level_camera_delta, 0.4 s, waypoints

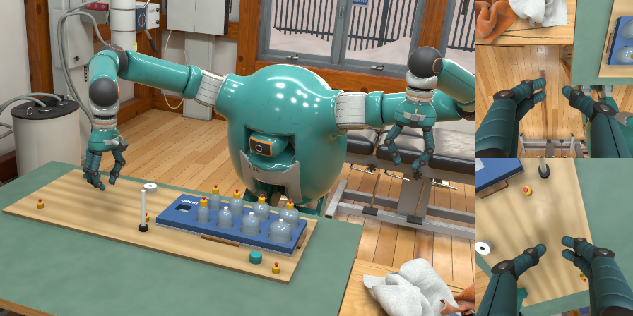R -305 580 1275, -1 100 -2, -61 -2 -79, 24, tips 0 -21 145, 12 20 147, -12 20 147. L 430 447 1192, 0 100 -1, -92 0 39, 24, tips 0 21 146, 12 -20 147, -12 -20 147. Base. Camera 690, 2 36 93, 100 -6 0

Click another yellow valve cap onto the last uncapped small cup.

R357534523501500499501t500500500i500501500m500500500 L500500500500500500501t500500500i500500500m500500500
